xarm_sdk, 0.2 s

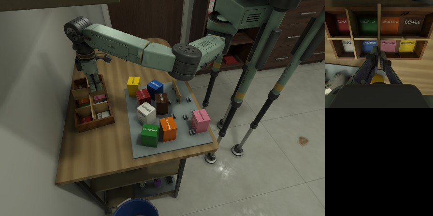R 809 57 892, 5 1 -100, 11 -99 0, 4. Base. Camera 681 687 1410, -17 -64 -75, -97 26 1
arm.set_servo_cartesian([809.4, 56.6, 891.7, -179.8, -3.2, 6.3])
arm.set_gripper_position(29)
base.move(0.0, 0.0, 0.0)

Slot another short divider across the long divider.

arm.set_servo_cartesian([811.5, 57.2, 888.7, -179.8, 0.0, 6.3])
arm.set_gripper_position(0)
base.move(0.0, 0.2, 0.0)
